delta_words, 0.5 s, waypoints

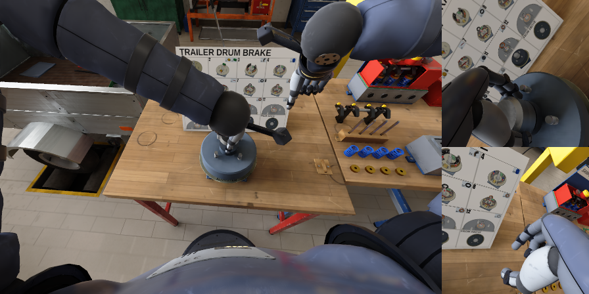R 198 300 358, 0 100 0, 54 0 84, 19, tips 15 24 124, 15 71 126, 6 44 74, -10 40 66, -21 39 60. L 36 393 288, -13 99 0, -33 -4 -94, 49, tips 13 -10 124, 24 -71 125, 7 -76 126, -10 -43 56, -22 -42 51. Base. Head -7 56. Camera 1393, 0 83 56, 100 0 0

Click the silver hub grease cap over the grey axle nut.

R up 1 away 1 close 1t500500500i499499500m500500500r500500500l500500500 L down 2 tipaway 0 open 8t500505500i500495500m500495500r500501501l500500499 B500500500 E500500
